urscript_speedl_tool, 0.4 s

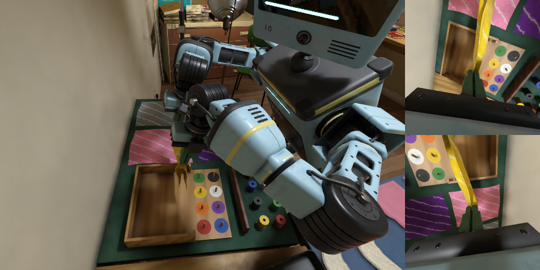R -64 445 486, -25 97 -4, -94 -25 -21, 2. L -27 444 344, -26 97 -6, 94 26 20, 2. Base. Camera 643, 4 70 71, 100 -6 0

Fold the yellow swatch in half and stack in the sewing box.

speedl(in_tool([0.064, 0.072, 0.018, -0.26, -0.03, 0.08]), a=5) # right
rq_move(246) # right
speedl(in_tool([-0.064, -0.082, 0.022, 0.25, 0.02, 0.07]), a=5) # left
rq_move(247) # left
set_base([0.000, 0.000, 0.000])
